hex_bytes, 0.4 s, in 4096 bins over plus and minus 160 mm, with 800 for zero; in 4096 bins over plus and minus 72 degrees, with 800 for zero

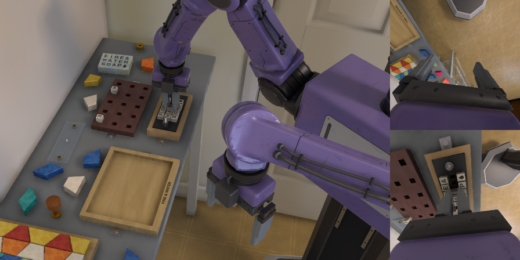R -23 920 1006, 0 100 0, 98 0 -22, 15. L 104 694 479, 0 100 0, 68 0 -73, 94. Camera 973, 4 71 70, 100 -5 0

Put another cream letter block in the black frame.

7FF7FE7E2800800800AD0800800800800800800000
